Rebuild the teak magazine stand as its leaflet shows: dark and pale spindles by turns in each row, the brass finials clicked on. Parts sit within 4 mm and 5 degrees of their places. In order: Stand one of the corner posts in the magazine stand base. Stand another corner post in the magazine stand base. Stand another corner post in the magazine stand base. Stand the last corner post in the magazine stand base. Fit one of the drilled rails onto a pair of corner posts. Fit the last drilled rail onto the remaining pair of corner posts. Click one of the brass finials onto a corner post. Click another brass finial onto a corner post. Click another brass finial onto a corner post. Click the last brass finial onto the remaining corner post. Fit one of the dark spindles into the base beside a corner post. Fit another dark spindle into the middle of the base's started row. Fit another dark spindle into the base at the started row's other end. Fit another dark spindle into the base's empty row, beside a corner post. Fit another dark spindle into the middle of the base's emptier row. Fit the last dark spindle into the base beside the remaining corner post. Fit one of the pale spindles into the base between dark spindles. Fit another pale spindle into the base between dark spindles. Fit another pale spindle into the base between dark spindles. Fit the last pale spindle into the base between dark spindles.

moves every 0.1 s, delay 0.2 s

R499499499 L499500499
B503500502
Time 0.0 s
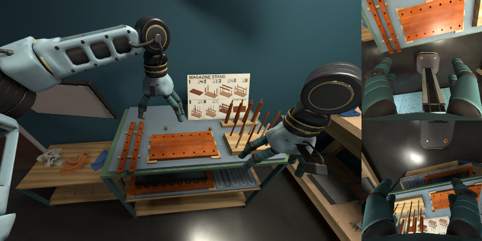C541 R559579301500600500401500511112t519434631i519566631m481566631r481434631e612512246 L483567338500600500599500489112t519566631i519434631m481434631r481566631e419524299 E507541

B511500507
R500500500 B523500515
B534500523
B544500529
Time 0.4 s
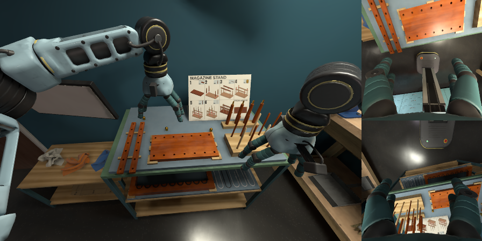C540 R559578302500600500401500511112t519434631i519566631m481566631r481434631e612512249 L483567339500600500599500489112t519566631i519434631m481434631r481566631e419525301 E507541

L500501503 B550501533
B554501535
B554501535
B551501534
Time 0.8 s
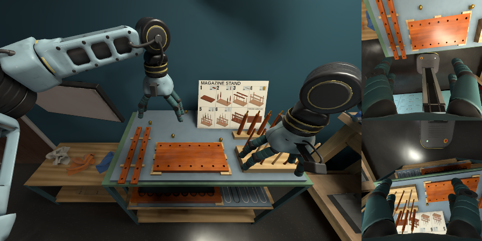C541 R559579301500600500401500511112t519434631i519566631m481566631r481434631e611512246 L483567339500600499599500489112t519566631i519434631m481434631r481566631e419524299 E507541

B546501530
B539500525
B529500519
B517500512
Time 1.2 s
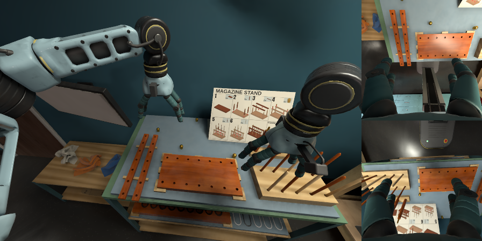C541 R559579300500600500401500511112t519434631i519566631m481566631r481434631e612512242 L483567338500600499599500489112t519566631i519434631m481434631r481566631e419524296 E507541

hold
hold
hold
hold
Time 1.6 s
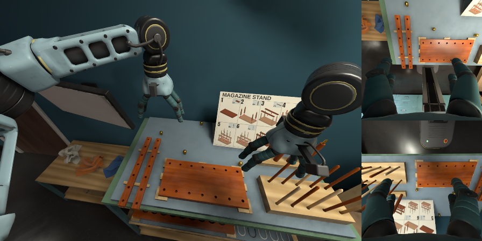C541 R559578300500600500401500511112t519434631i519566631m481566631r481434631e612512245 L483567338500600500599500489112t519566631i519434631m481434631r481566631e419524298 E507541

hold
hold
hold
R499499497
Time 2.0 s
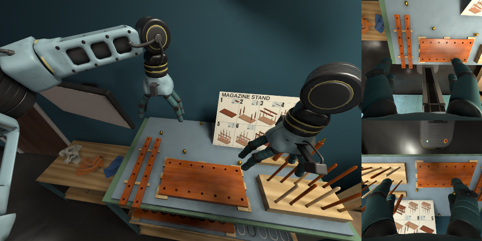C541 R559579301500600500401500511112t519434631i519566631m481566631r481434631e612512246 L483567338500600499599500489112t519566631i519434631m481434631r481566631e419524298 E507541

hold
hold
hold
hold
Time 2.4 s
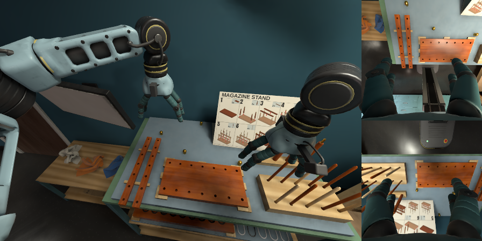C541 R559579301500600500401500511112t519434631i519566631m481566631r481434631e612512246 L483567338500600500599500489112t519566631i519434631m481434631r481566631e419524299 E507541

R502499499
R509497499501502499500
R522494499502505498500e506503486
R535491498504508497500e510505476
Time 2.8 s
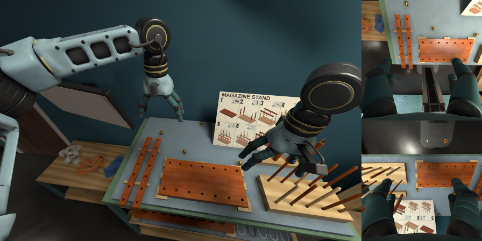C541 R560578301500600500401500512112t519434631i519566631m481566631r481434631e612512245 L483567338500600499599500489112t519566631i519434631m481434631r481566631e419524299 E507541

R547490496505511497500e514510468
R555490492505513497500e518517462
R559493488504513498500e519525460
R557498484503512499500e519534462
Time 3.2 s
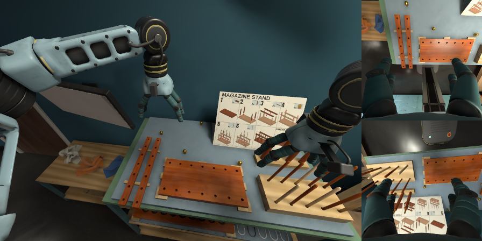C541 R572576301502600504402501521112t519434631i519566631m481566631r481434631e616514239 L483567338500600499599500489112t519566631i519434631m481434631r481566631e419524299 E507541

R549505483502510501500e518541467
R539511484501507502500e517547476
R526516487499503503500e515549487
R513519491498499502500e512548499
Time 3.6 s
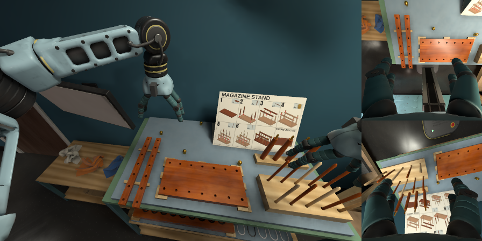C541 R591576296501600508406498534112t519434631i519566631m481566631r481434631e623526225 L483567338500600499599500489112t519566631i519434631m481434631r481566631e419524299 E507541

R502520497498494501500e510547510
R493518501498491500500
R488515505498489498500e504540526 Le501500500
R485511507499488497500e502533529
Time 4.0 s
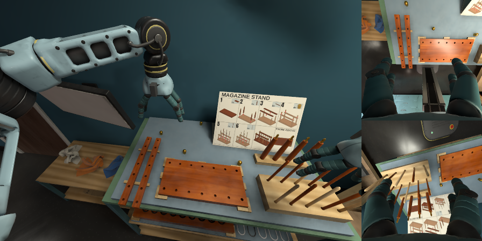C541 R596582294497600507406495532112t519434631i519566631m481566631r481434631e628543222 L483567338500600499599500489112t519566631i519434631m481434631r481566631e419524299 E507541

R484506508500489496500e501523528
R486503507500491496500e499515524
R490501504500494497500e499508517
hold
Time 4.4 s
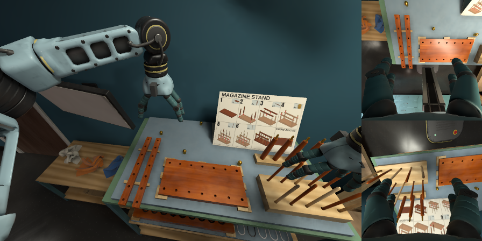C541 R591586297500600505402499518112t519434631i519566631m481566631r481434631e628556233 L483567338500600500599500489112t519566631i519434631m481434631r481566631e419524299 E507541

hold
R499499499
hold
hold
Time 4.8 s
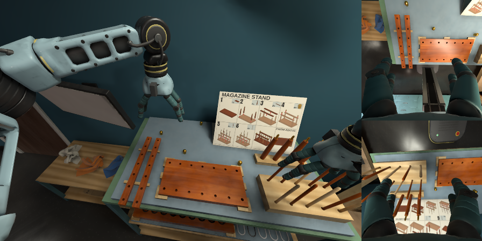C541 R589586298501600505401501516112t519434631i519566631m481566631r481434631e628556235 L483567338500600499599500489112t519566631i519434631m481434631r481566631e419524299 E507541

hold
hold
R498499498
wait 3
R499496499t500502500i500498500m500498500r500502500 L492500499t500498500i500502500m500502500r500497500
R499491499t500512500i500488500m500488500r500512500 L483501498t500488500i500512500m500512500r500488500
